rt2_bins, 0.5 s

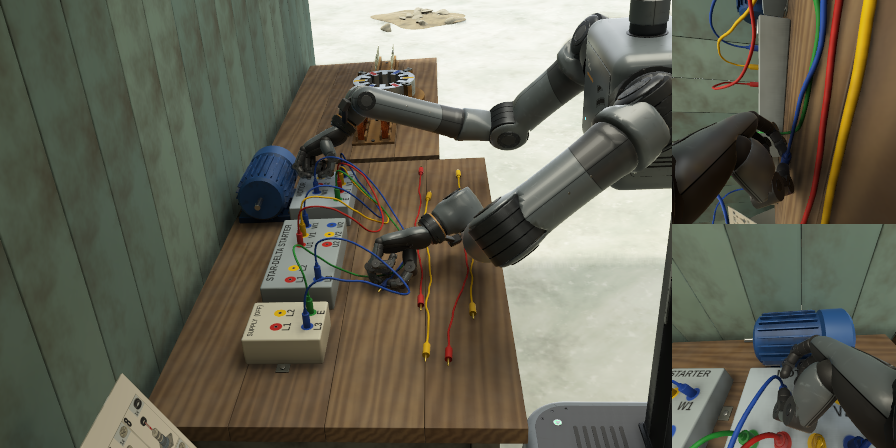R 715 -227 87, 4 65 -76, 97 -22 -14, 4, tips 17 32 107, 25 61 109, 6 44 75, -13 40 67. L 538 120 10, 32 69 -65, -95 25 -20, 0, tips 17 -33 107, 25 -56 109, 6 -44 69, -13 -41 61. Base. Camera 405 1353 814, 15 -87 -47, -99 -12 -10

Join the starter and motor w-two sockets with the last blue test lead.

0 128 128 128 128 128 128 244 128 128 128 128 128 128 128 128 128 128 128 128 135 118 199 79 138 136 255 128 131 131 128 126 131 128 128 124 128 127 126 128 128 128
